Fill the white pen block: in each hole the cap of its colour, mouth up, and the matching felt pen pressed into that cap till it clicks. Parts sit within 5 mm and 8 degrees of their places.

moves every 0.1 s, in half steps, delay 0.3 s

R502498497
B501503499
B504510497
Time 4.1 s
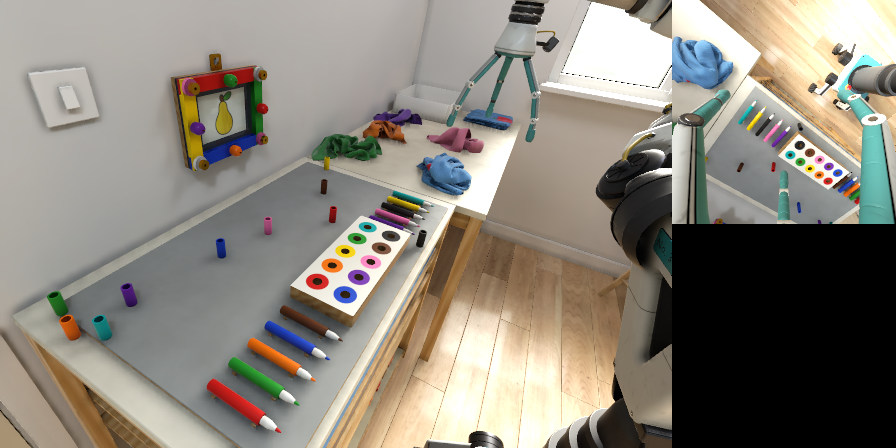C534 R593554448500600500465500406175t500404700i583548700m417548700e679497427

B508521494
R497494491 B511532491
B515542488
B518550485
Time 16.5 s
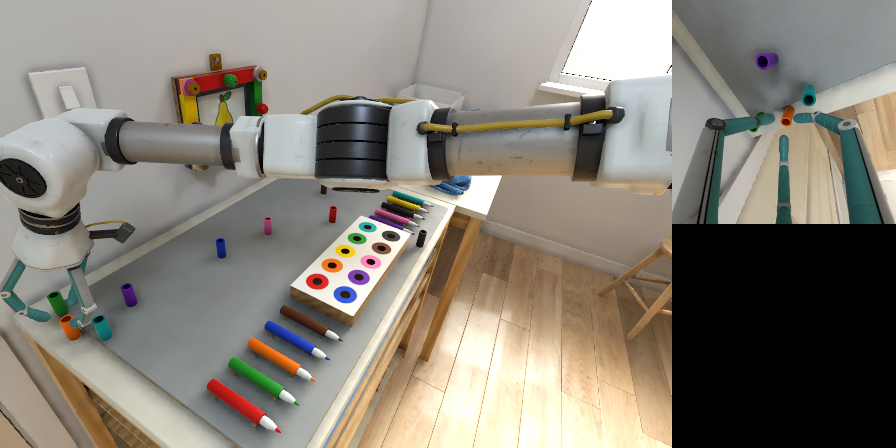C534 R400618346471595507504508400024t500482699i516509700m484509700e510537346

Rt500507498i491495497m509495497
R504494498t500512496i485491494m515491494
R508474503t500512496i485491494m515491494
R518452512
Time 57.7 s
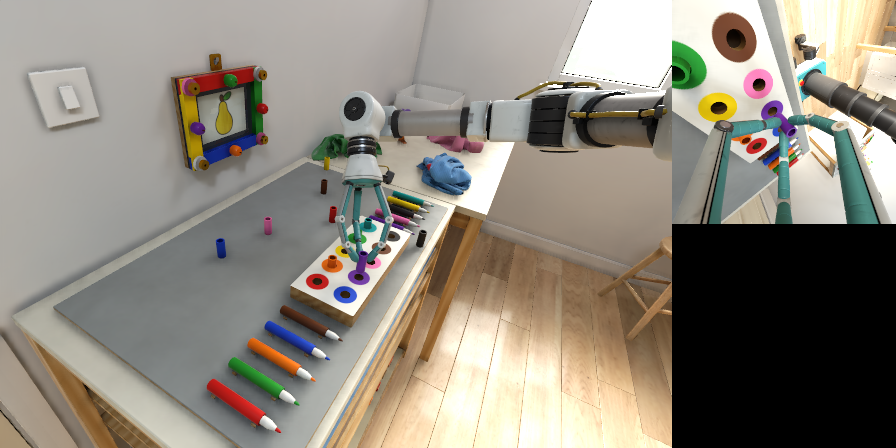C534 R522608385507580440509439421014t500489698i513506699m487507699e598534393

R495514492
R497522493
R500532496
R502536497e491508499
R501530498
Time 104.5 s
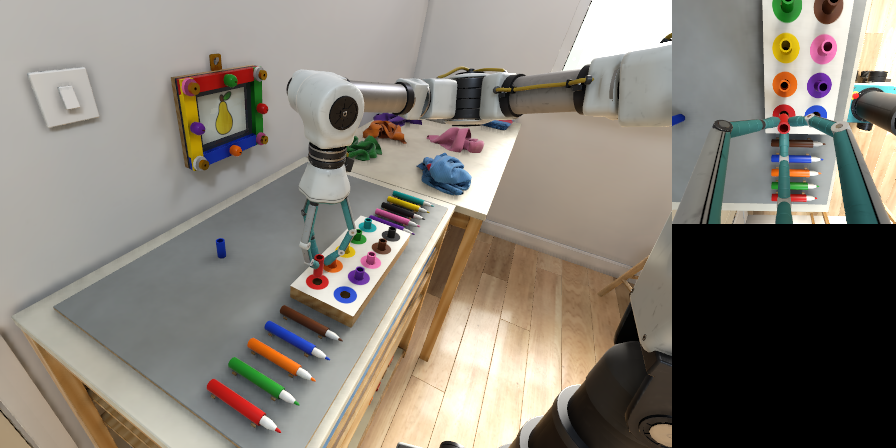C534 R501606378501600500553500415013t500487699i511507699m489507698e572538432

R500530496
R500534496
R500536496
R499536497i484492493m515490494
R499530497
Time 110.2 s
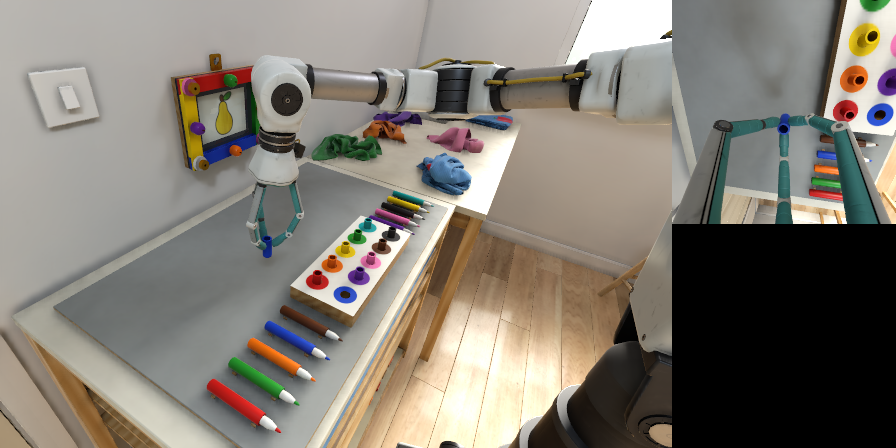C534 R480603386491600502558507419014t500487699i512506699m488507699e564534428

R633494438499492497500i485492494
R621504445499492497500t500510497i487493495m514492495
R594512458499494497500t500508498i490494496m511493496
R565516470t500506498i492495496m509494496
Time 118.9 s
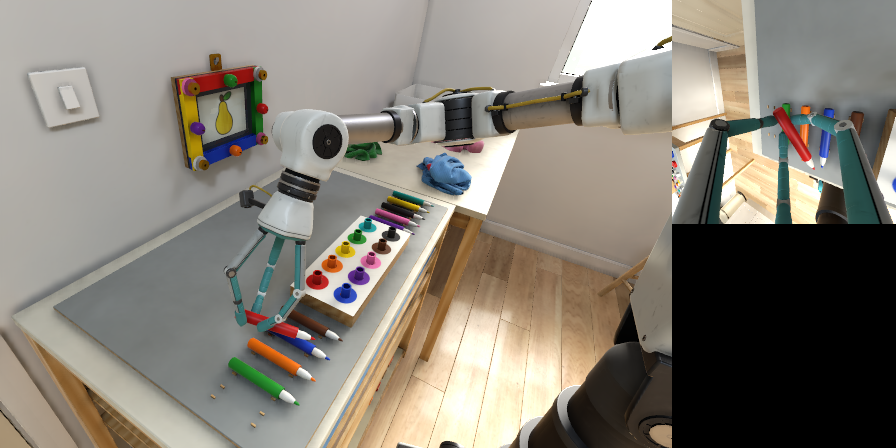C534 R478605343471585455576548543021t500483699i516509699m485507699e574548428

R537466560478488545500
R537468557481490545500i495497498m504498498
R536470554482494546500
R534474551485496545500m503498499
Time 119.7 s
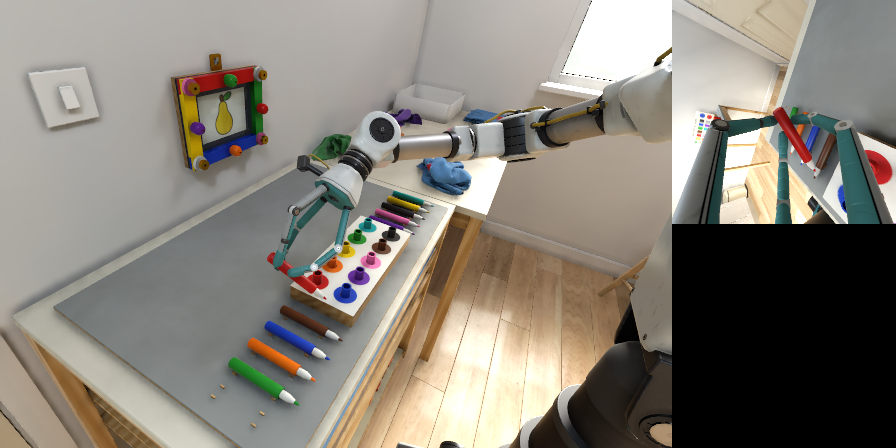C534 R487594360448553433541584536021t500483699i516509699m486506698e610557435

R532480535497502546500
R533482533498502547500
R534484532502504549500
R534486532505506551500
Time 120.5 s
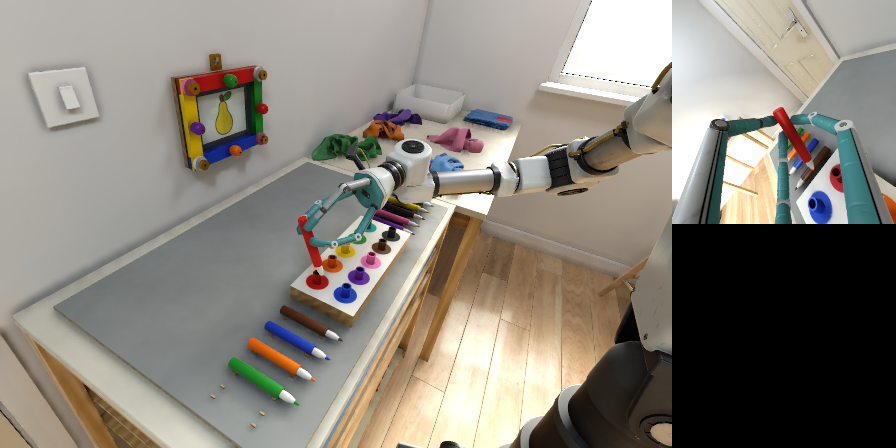C534 R497585374428517432492594533021t500483699i516509699m486506699e639572420

R523498505508504524500
R513504501m504500499
R506510499503502507500
R502514497
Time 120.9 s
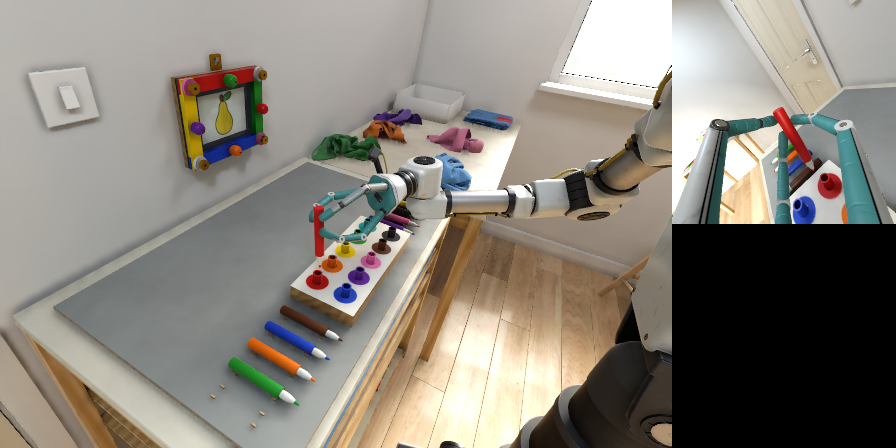C534 R502583377424504435472588538021t500483699i516509699m486506698e646578411

R500512496
hold
R501502498
R501500498
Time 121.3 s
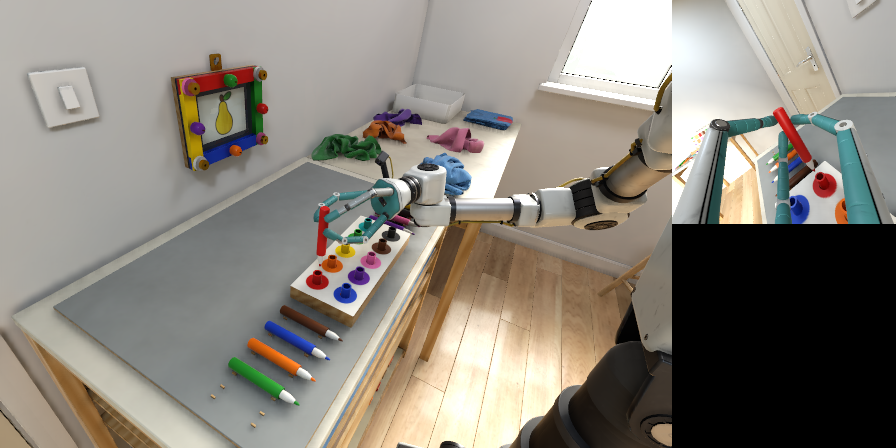C534 R503585378423502436469586540021t500483699i516509699m486507698e647580408

hold
hold
R498510499i495497499
R497520501501500503500
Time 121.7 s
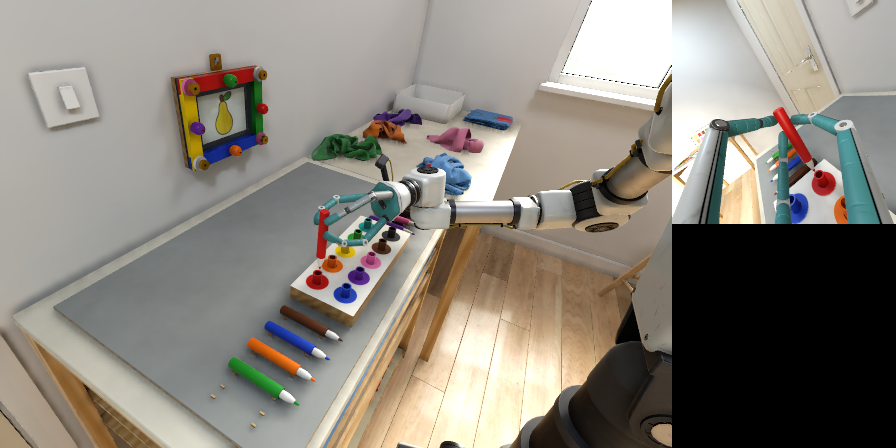C534 R503586378423501436469586540021t500483699i516509699m486507698e647580408

R497532501
R498536499
R499540497i494497498
R500542496
R500536496m504500499
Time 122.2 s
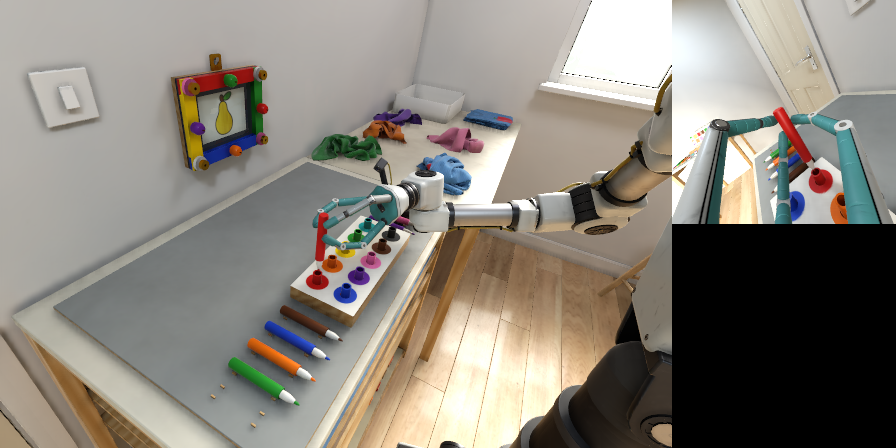C534 R503589378423501436468586540021t500483699i516509700m486507698e646582406

R500526496
hold
hold
hold
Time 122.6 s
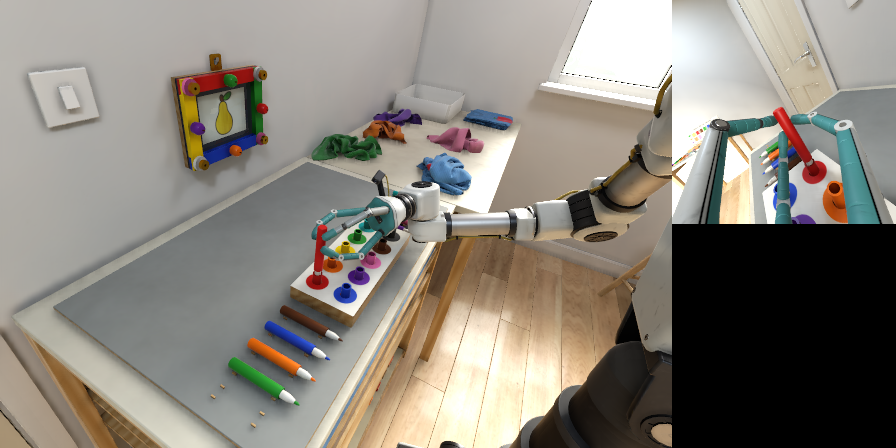C534 R502596378423500436467586540021t500483699i516509699m486507698e645585403

hold
R501500498t500501500i497499499m502501500
R503498499t500499500i500501500m500501500
R504498500i501501500m499501500
R504498500t500498500i501501500m498501500
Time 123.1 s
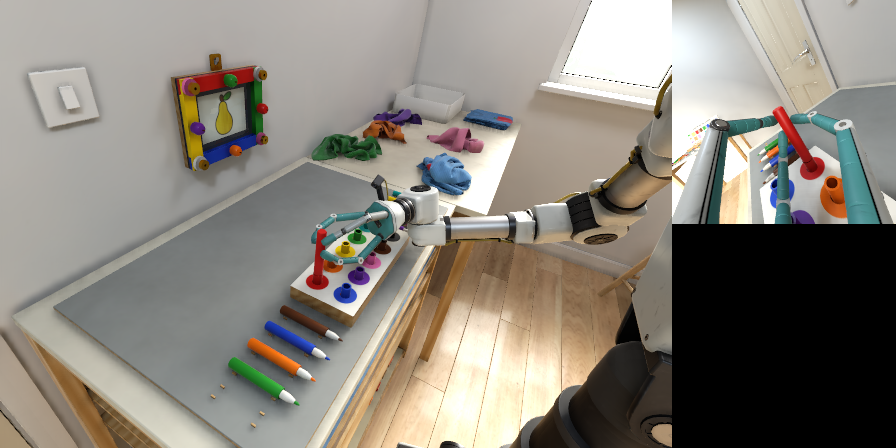C534 R502597378423501436468586540020t500483699i517508699m487506698e644585403

R504498500t500497500i502501500m497502500
R505496503t500497500i502501500m497502500
R507484504499498494500t500495500i504503500m494504500
R507470507497496491500t500495501i503503500m495505501e508470539
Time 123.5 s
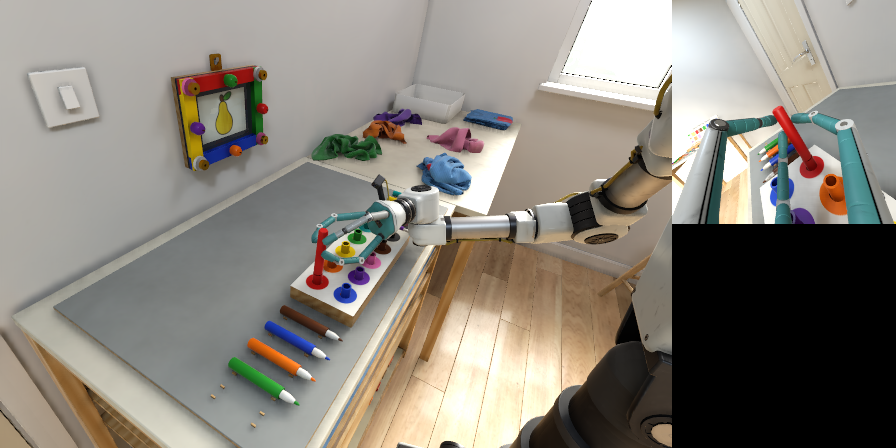C534 R503597379423501436468586540025t500481699i518509700m485507698e645585403

R504462505493492478500m496504501e502454559
R497464498490490467500e493444574
R489472491491490459500t500499500
R483482482493490452500m499501500
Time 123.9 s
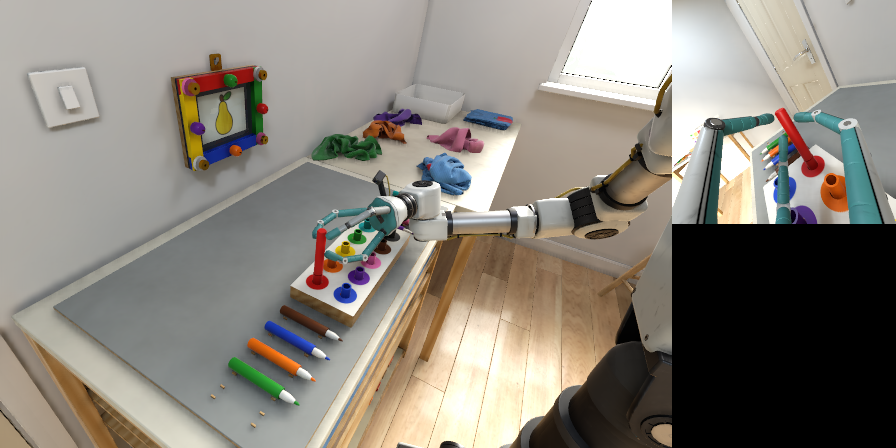C534 R504594380424503435471588538037t500475700i522512700m479512699e646581408

R476488478495492452500
R474494474501494451500
R472500473504496453500
R472502473507498452500
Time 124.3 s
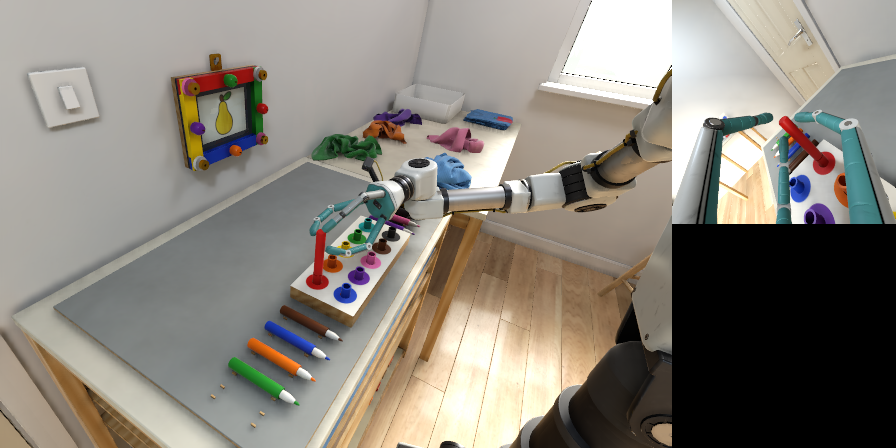C534 R502592377431517430491594532038t500474700i522512700m478513699e641571420

R471504472508500455500
R471506472511502457500
R472508470514504459500
R474508471516506460500
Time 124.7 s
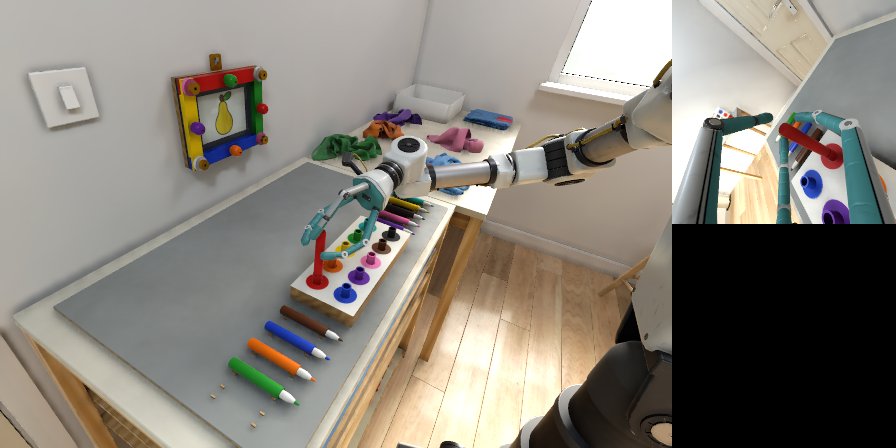C534 R498593373439536430515593535039t500474700i522512700m478513699e631562430

R475508469517508463500
R475510469517510463500
R475512469518512464500
R475512469520514465500
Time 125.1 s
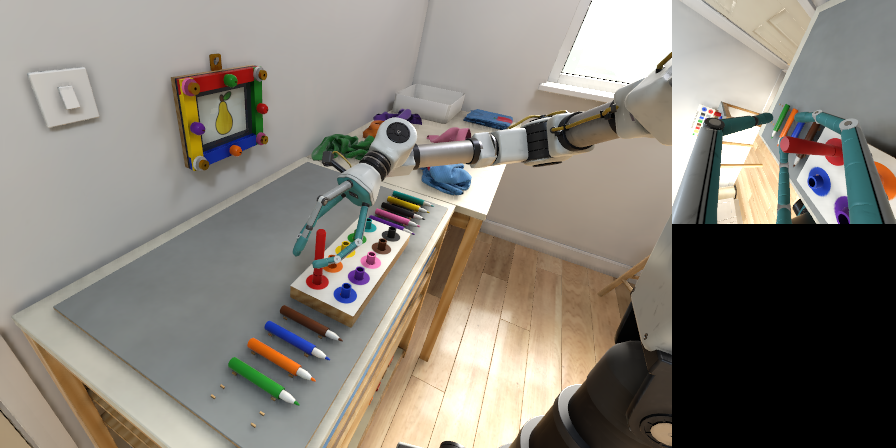C534 R494596369447554434535584541039t500474700i522512700m478513699e619556436

R474512467523516465500
R474514467523520465500
R474514467524522463500
R475516465526524464500
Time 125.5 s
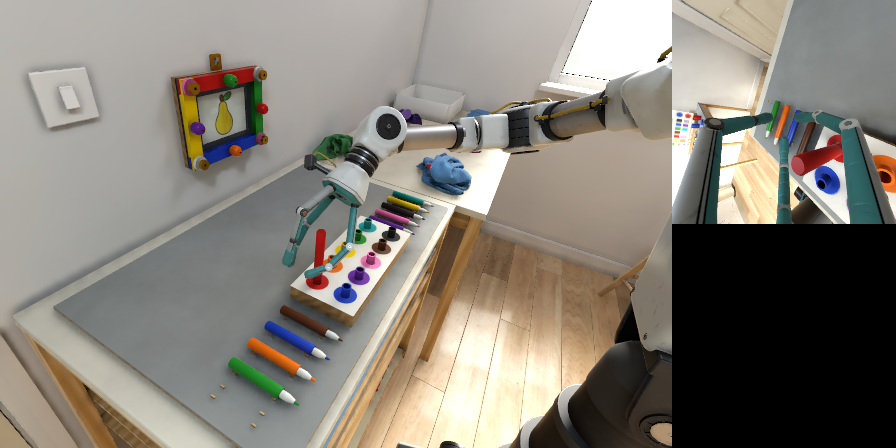C534 R490600365455569444553571546039t500474700i522512700m478513699e606551438

R475516465526526464500
R475518465527530465500
R477518466526532467500
R480520465526532467500
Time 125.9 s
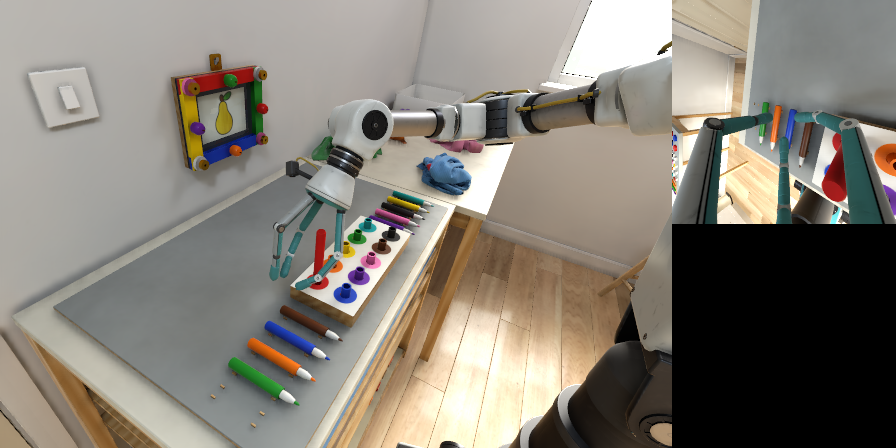C534 R487604361464584459571553546039t500474700i522512700m478513699e589547435

R482520465525532469500
R484520466525534469500
R487522468524536470500
R489524469523536472500
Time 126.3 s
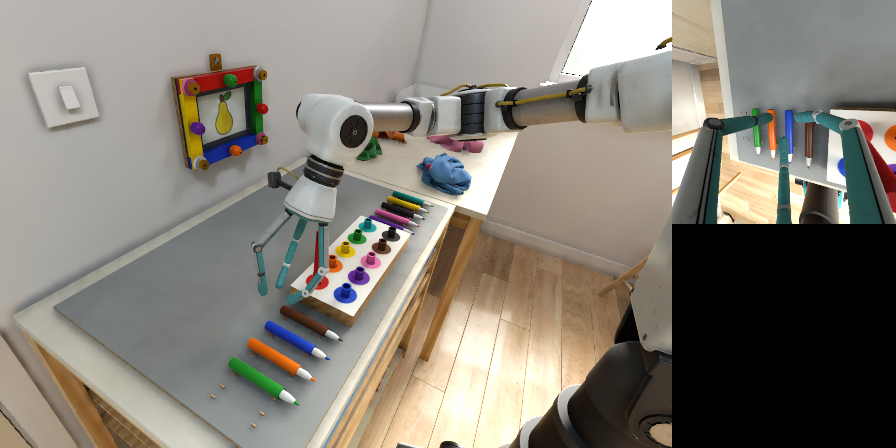C534 R484608357475594477586533539039t500474700i522512700m478513699e571545429

R492524471523538472500
R496526473522538474500
R500524474521536475500
R505524477519534479500
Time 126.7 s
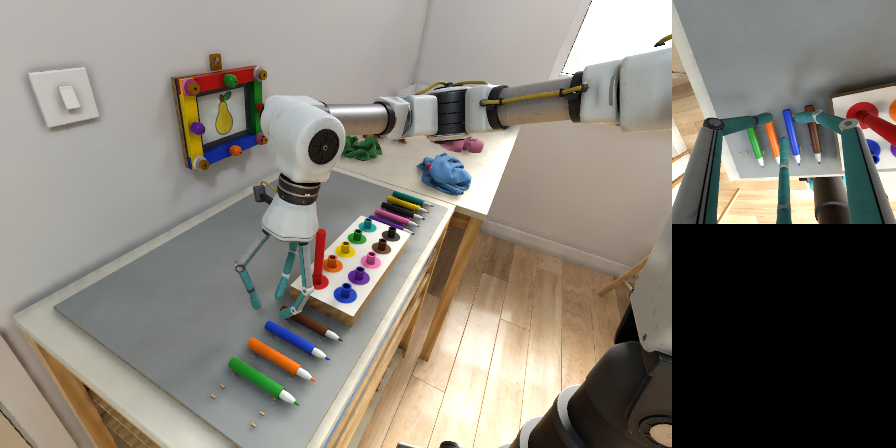C534 R483613353488599492596514523039t500474700i522512700m478513699e557543418

R509520482514526483500
R510518488509520489500
R507518493
R505518496
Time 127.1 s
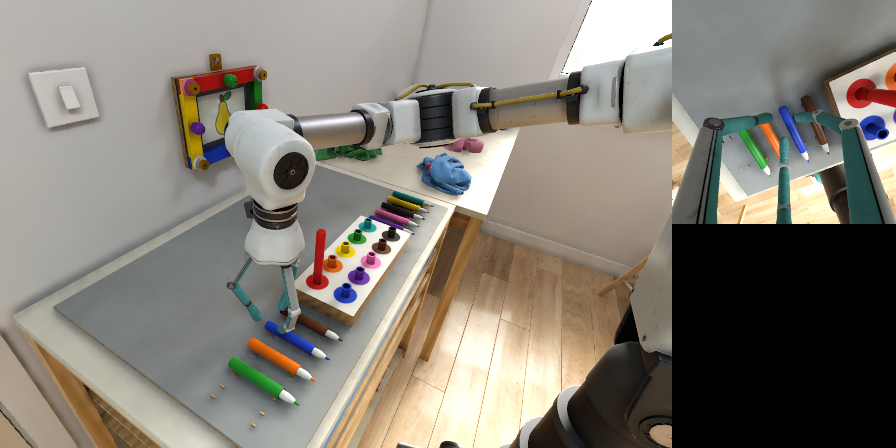C534 R484617350500600504600499505039t500474700i522512700m478513699e548544409

R502516497
R501512498
R499508497
hold
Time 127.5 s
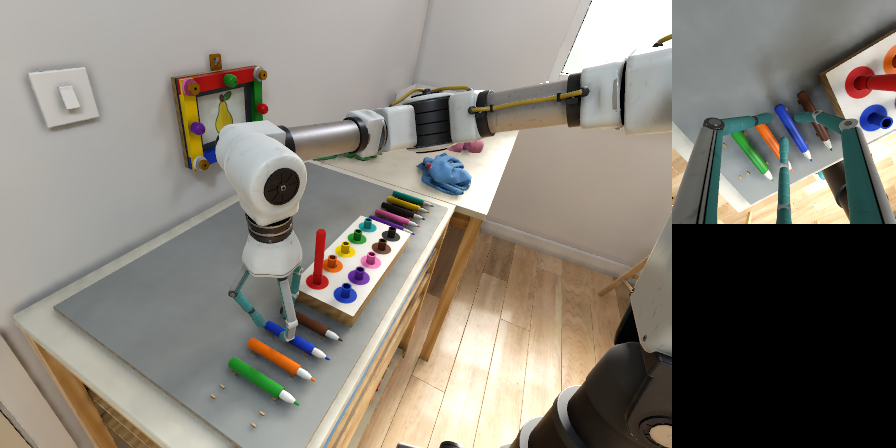C534 R485620350503600506600497500039t500474700i522512700m478513699e547545407

hold
hold
R501498498
hold
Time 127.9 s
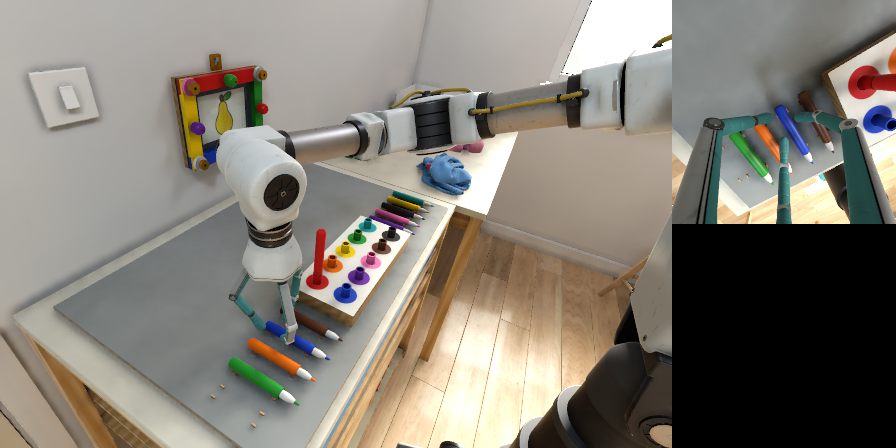C534 R485621350503600506600497501039t500474700i522512700m478513699e547545407

R501508498t500506500i495498500m504497500
R501526498501500498500m509495500
R502536497t500506500i495498500m504498500
R500530496t500505500i495497500m504498500
R502516497t500504499i496497499m503498499
R501508498t500504498i494496498m505497498
Rt500505499i494496498m506497499
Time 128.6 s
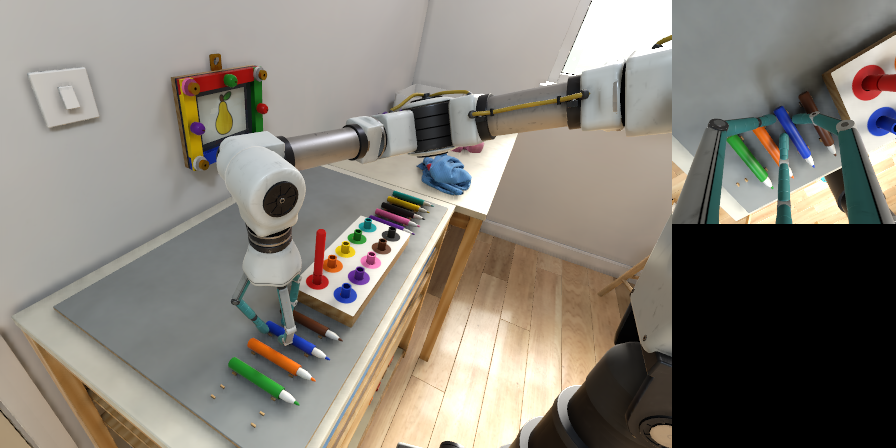C534 R485625350504600506600496501026t500481700i517510700m484509699e548547406

R501504498t500504499m505498499
R500492500500496500500
R498476503498492503500
R497458508493484507500
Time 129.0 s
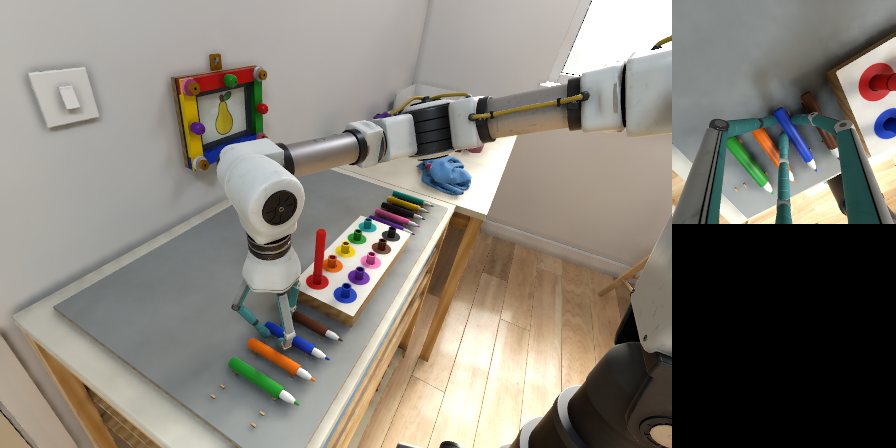C534 R485626350503600506600497501021t500483699i516509700m486508699e548547406

R498442511490476512500
R501440513485468516500
R505442515483462520500
R508446517480460520500
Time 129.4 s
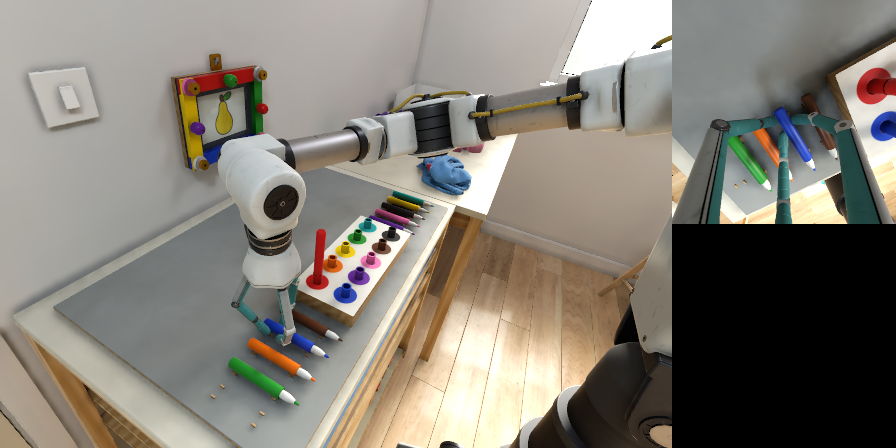C534 R484622351501600504600499506020t500484699i516509700m486507699e549545409

R512450518479460522500
R514452519476462523500
R517456518476462523500
R517456518475464524500
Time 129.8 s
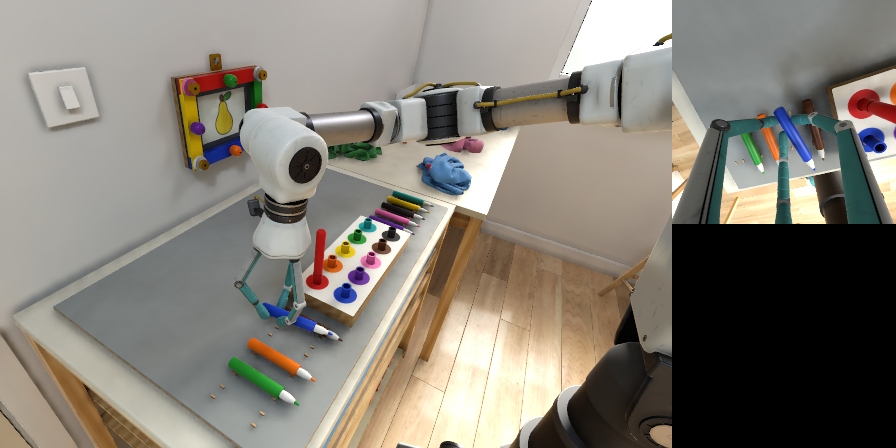C534 R484614353491599494596511525020t500484699i516509700m486507699e557543419

R519458519475464524500
R517458521474466526500
R519458522473468528500
R522460521473468528500
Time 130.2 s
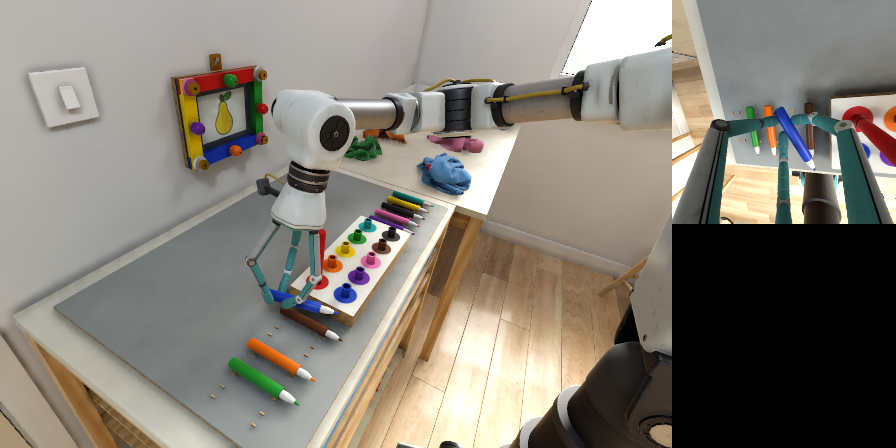C534 R486606355481596477587527542020t500484699i516509700m487507699e570543428

R524460522473470530500
R526460522472472532500
R528462523472474532500
R530462524471476534500
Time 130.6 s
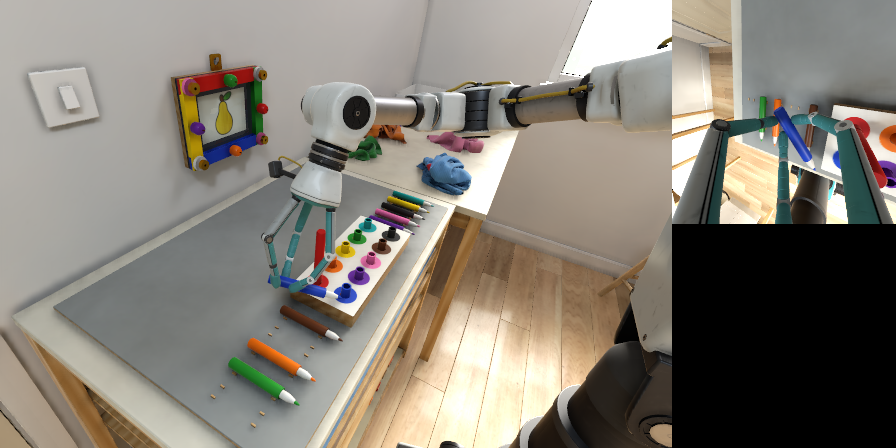C534 R489600357473587460573546551020t500484699i516509700m487507699e584545435

R530462524472476536500
R530462524472480536500
R532464523472482539500
R534466522474484540500
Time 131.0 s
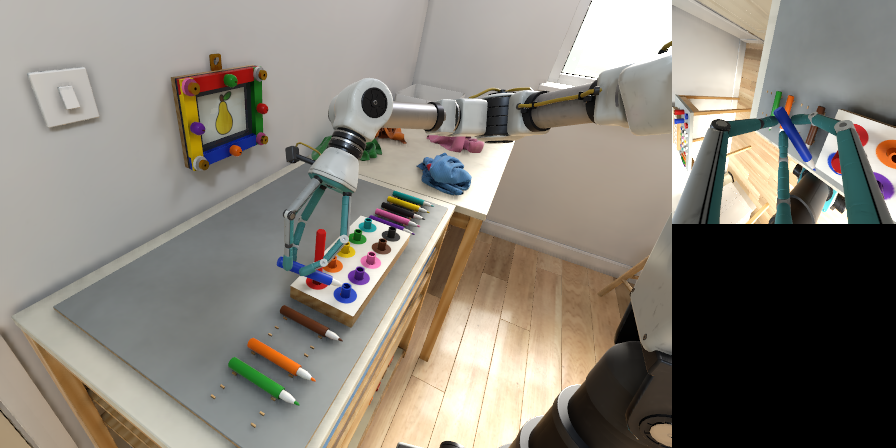C534 R492593360466574443555565552020t500484699i516509700m487507699e600549438

R536470521476486541500m504501499
R536472521477488542500
R539474521479490544500
R539478521481494545500m503499499
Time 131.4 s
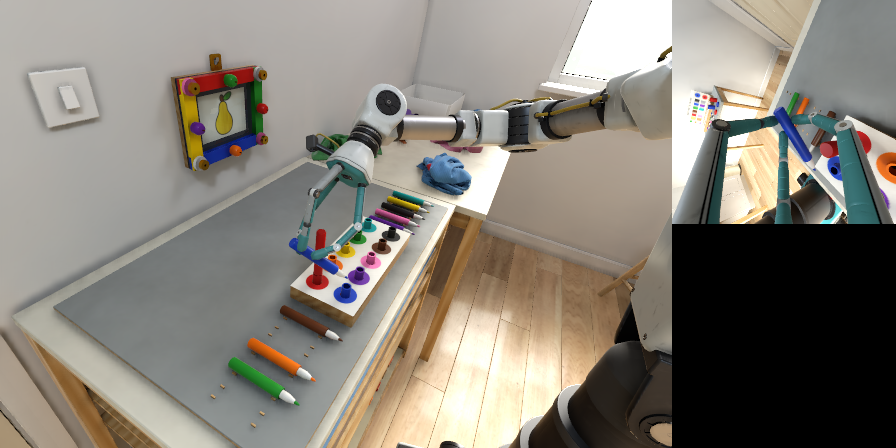C534 R497586363459557429535582545020t500484699i516509700m487507699e614553437

R540480519482496546500
R541486517487498546500e582532465
R543490514490500548500e580534461
R545496512492502549500e577538455
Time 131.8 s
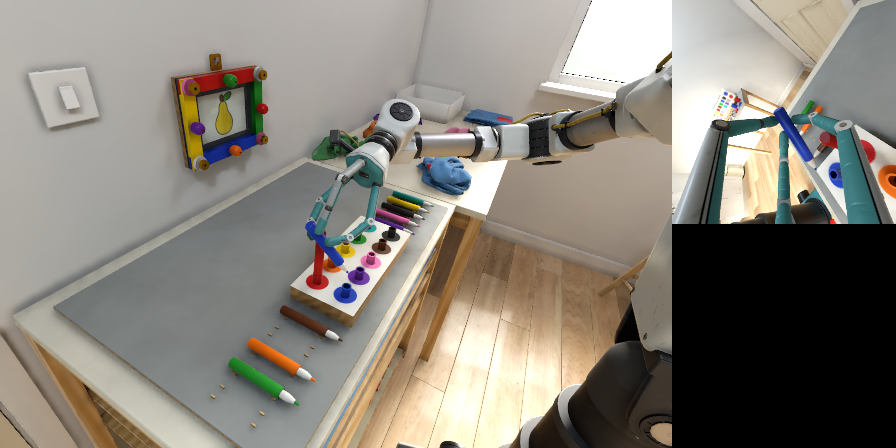C534 R503581367451537421512593536020t500484699i516509700m487507699e628559433

R547504509493504551500
R545512508497504548500
R544522505501506546500
R538526501504506538500
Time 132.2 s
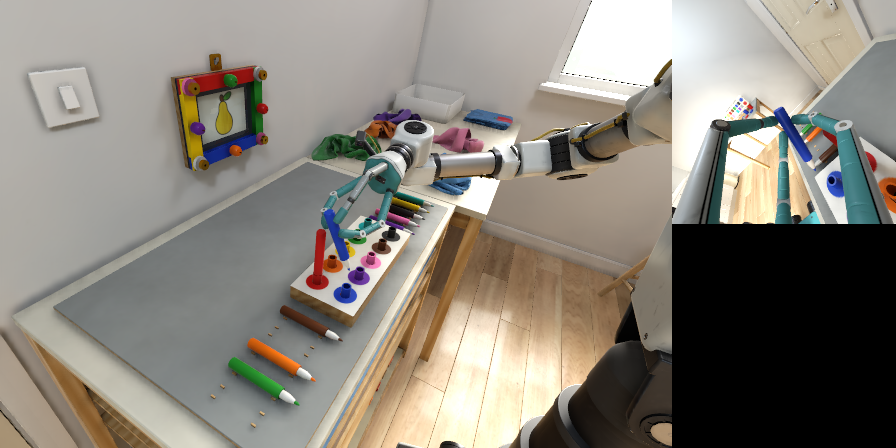C534 R509578369444518419487594530020t500484699i516509700m487507699e640564427

R530528498503506528500
R519524496502504518500
R512522496
R505520496
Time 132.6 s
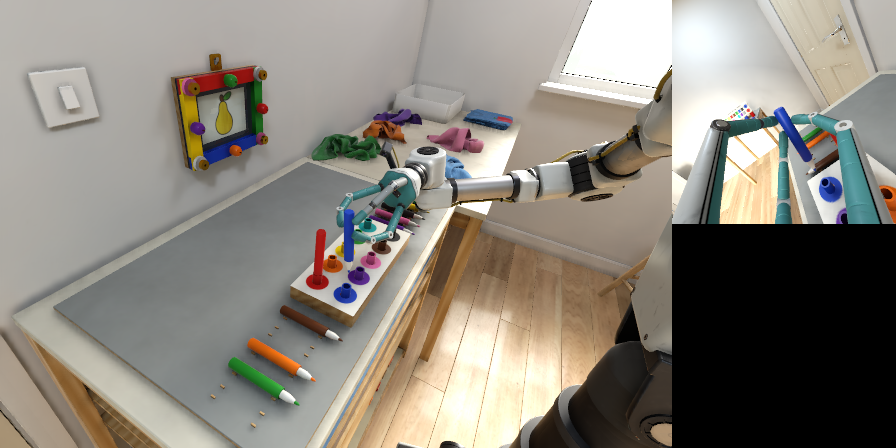C534 R515581371439504421466589531020t500484699i516509700m487507699e649571418

R502516497
R499510497
hold
hold
